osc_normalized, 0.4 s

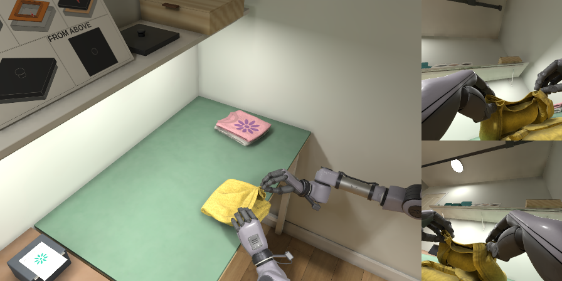R 562 -69 75, 70 68 -24, 32 0 95, 0, tips 16 48 121, 21 58 126, 5 57 125, -11 51 122, -29 52 109. L 574 71 71, 74 -63 -25, -32 0 -95, 0, tips 14 -45 122, 21 -59 126, 5 -60 126, -11 -52 122, -29 -53 109. Base. Camera 290 749 938, 41 -67 -61, -85 -53 1

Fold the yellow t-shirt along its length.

[0.153, 0.005, 0.174, 0.013, 0.181, 0.039, 1.00, 0.000, 0.000, 0.000, 0.000, 0.000, 0.000, 0.000, 0.000, 0.000, 0.000, 0.000, 0.000, 0.000, 0.000, 0.000, 0.148, -0.003, 0.151, -0.027, 0.187, -0.057, 1.00, 0.000, 0.000, 0.000, 0.000, 0.000, 0.000, 0.000, 0.000, 0.000, 0.000, 0.000, 0.000, 0.000, 0.000, 0.000, 0.000, 0.000, 0.000]
